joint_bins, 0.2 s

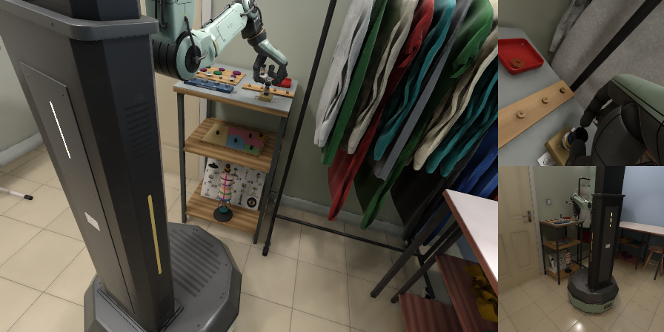R joints -8 -5 113 -30 -86 53, 512 -29 878, 0 0 -100, 67 -74 0, 12, tips 23 34 129, 24 77 131, 8 54 76, -13 51 68. Torso joints 732. Base. Camera -347 -454 1209, 71 37 -60, 54 -83 13

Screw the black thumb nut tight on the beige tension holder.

128 128 128 128 128 128 40 128 127 128 128 130 128 128 127 133 128 127 132 128 128 128 128
